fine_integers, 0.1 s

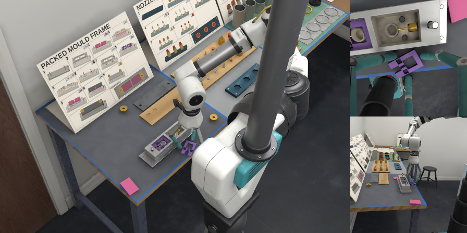R 344 -231 816, 0 0 -100, -61 -79 0, 54, tips 0 -33 199, 29 16 199, -29 17 199. Base. Camera -283 517 2182, 43 -46 -78, -72 -69 1
34391,-23083,81573,-29719,10157,33,5377,0,-3316,19888,2869,1632,19908,-2930,1661,19920,0,0,0

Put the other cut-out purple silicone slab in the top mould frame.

34398,-23102,80948,-29715,10165,34,5403,0,-3320,19885,2886,1637,19906,-2973,1644,19895,-3,4,1
